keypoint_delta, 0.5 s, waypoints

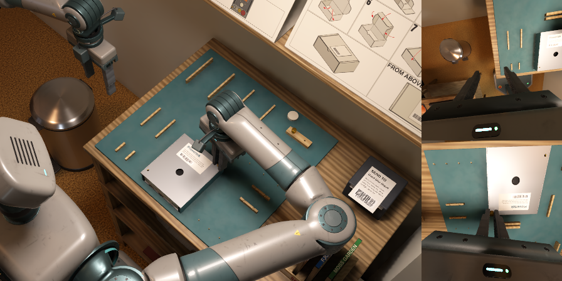R 63 1262 676, 0 100 1, -61 -1 79, 12. L -255 1145 853, 0 100 0, 75 0 -67, 72. Base. Camera 1331, 3 86 51, 100 -3 0

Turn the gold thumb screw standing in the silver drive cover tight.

R499500501470499507532500490 L500500500
